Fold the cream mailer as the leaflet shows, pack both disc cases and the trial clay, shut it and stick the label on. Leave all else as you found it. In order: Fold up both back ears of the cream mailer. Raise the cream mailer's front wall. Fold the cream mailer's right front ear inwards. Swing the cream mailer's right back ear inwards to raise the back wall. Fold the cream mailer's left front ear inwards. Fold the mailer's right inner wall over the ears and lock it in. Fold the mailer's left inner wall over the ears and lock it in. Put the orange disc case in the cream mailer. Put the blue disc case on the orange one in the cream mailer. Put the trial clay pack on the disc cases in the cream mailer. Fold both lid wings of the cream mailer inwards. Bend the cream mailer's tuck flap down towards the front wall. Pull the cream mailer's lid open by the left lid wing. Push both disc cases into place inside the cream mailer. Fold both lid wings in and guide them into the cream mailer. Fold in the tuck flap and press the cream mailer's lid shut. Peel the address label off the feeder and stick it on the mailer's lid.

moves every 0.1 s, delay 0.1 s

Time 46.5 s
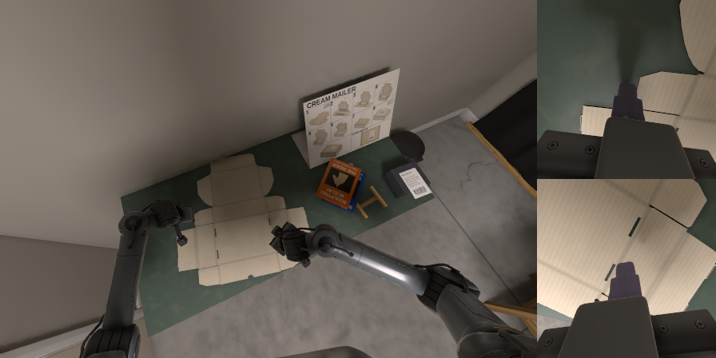C568 R508708280480594528567492574000e600642235 L420717294497599513598500519000e414647206 E492568

R511508530494518501500 L500500500
R512508530494517500500
R512508531494517499500
R512509531494518499500
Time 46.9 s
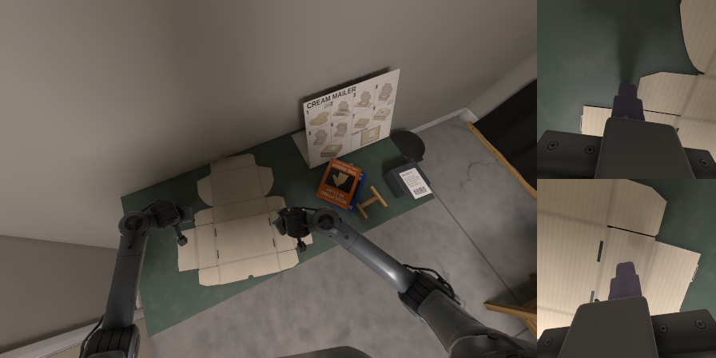C568 R513711294486596524584499554000e591646232 L420717294497599513598500519000e414647206 E492568

R512510531494518498500
R513509531494517497500
R511508528495514498500
R509507522496511498500
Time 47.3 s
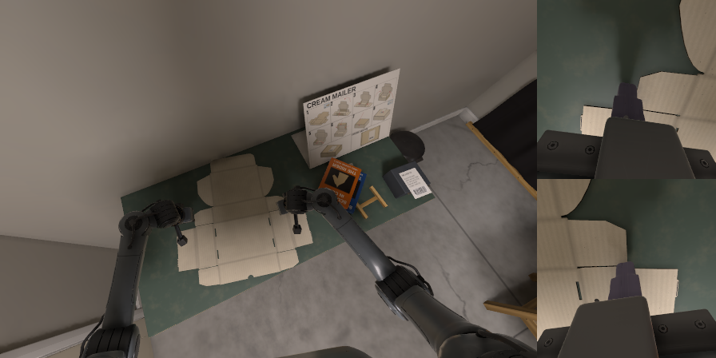C568 R519715307494598518596501529000e578648236 L420717294497599513598500519000e414647206 E492568

R505504512497506498500
hold
hold
hold
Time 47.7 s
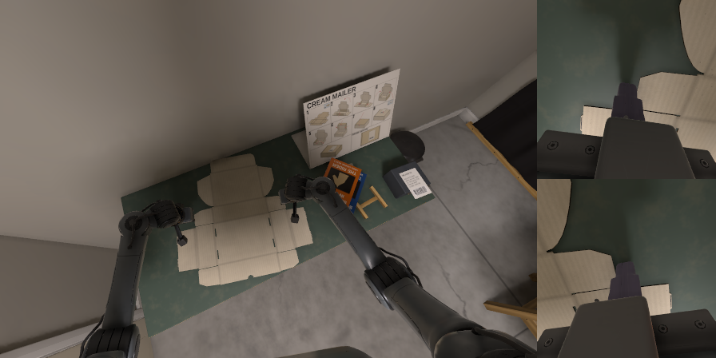C568 R521717313498599513598500519000e574648240 L420717294497599513598500519000e414647206 E492568

R499505500 L501505501
R498510501 L502511501
R498512501 L502513501
R498512500 L502511501
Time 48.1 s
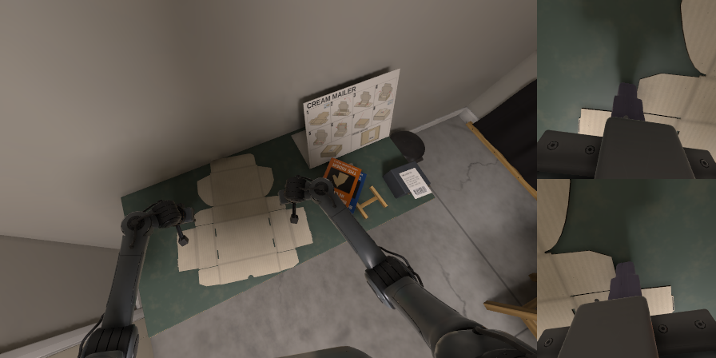C568 R520720314498599513598500520000e574647242 L420720294497599513598500519000e412647207 E492568

R499507500 L501507500
hold
hold
R498503500 L503503500
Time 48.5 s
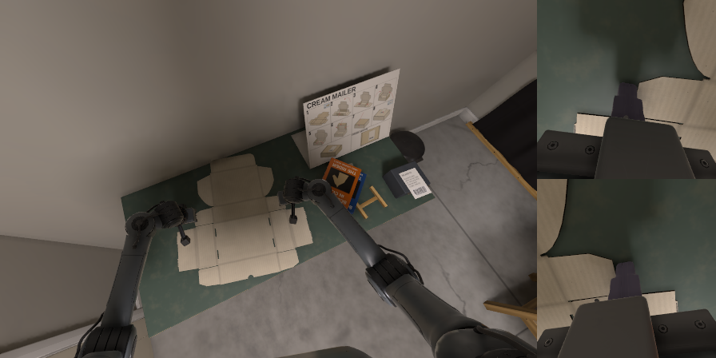C568 R520722314498599513598500520000e574647242 L421722294497599513598501519000e412646207 E492568

R496502500 L505502500
R493502499 L507502501501500499500
R490501498 L510501502
R489501498 L511501502
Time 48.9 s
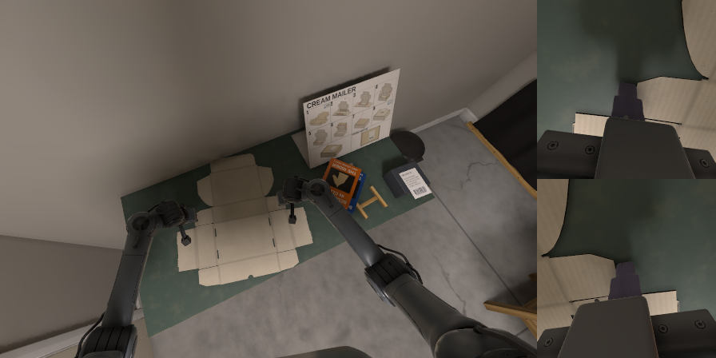C568 R519722313499599513598499519000e573647242 L422722295496599513598501520000e413647207 E492568

R490501498 L510501501
L510501501
L510500501
R490498498 L510498501
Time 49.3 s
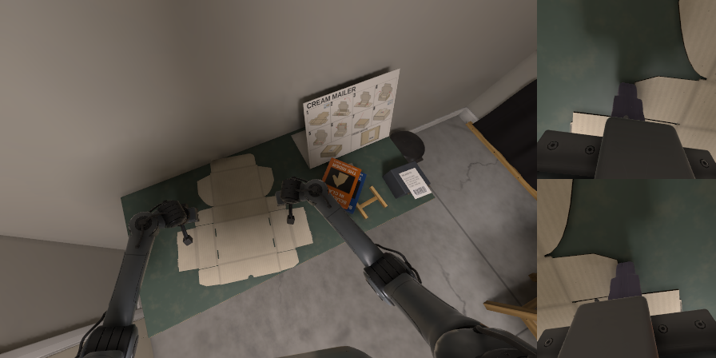C568 R519722313500599513598497519000e573647243 L422722295495599513598502520000e413647207 E492568

R489495498 L510495502
R488490498 L510490502
R487486497e495501497 L512486502
R485482497 L514484503
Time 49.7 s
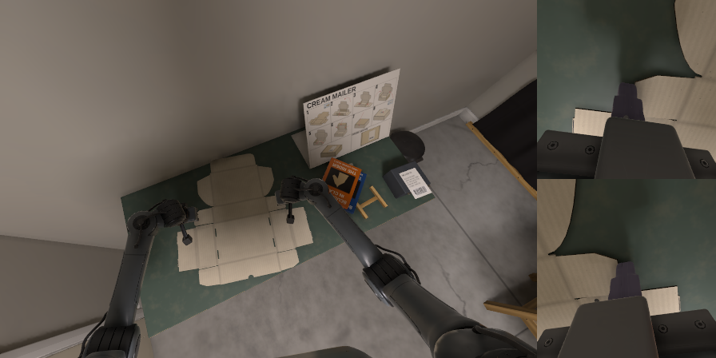C568 R518719313500599514598497519000e573647242 L422718295495599513598503520000e414647207 E492568

R485481497 L516483503
R485483497 L516484503
R487487497 L513488502
R497498499 L503499500
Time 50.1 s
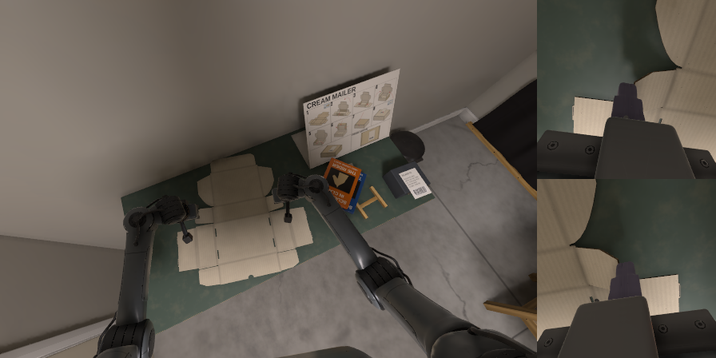C568 R515711313500599514598498520000e568648240 L426711295496599513598502519000e421649208 E492568

R509508501 L491509498
R515514503 L485514496
R516515503 L484514496
R511510502 L490509498
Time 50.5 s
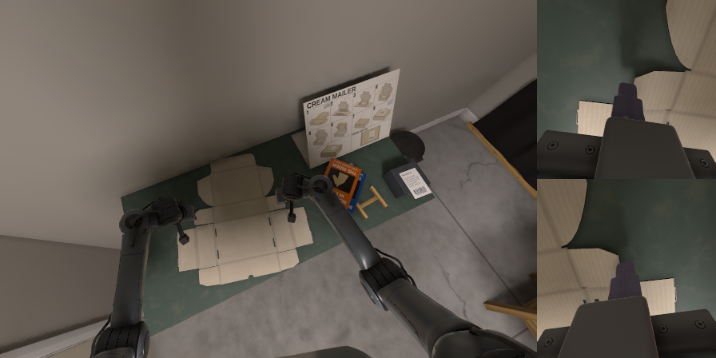C568 R519714313498599513598499520000e570648240 L422714294497599514598500519000e418648207 E492568

L496503500
hold
hold
R499505500 L502505500
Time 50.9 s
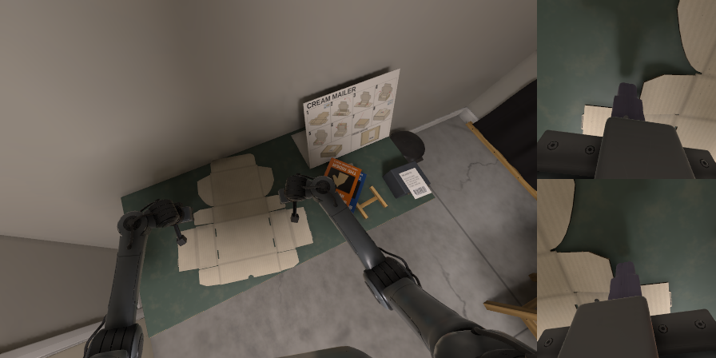C568 R521716314498599513598500520000e573648240 L420716294497599514598500519000e415648206 E492568

R498510500 L503510500
R497511499 L504511501
R495510499 L505510501
R494507500 L506507501
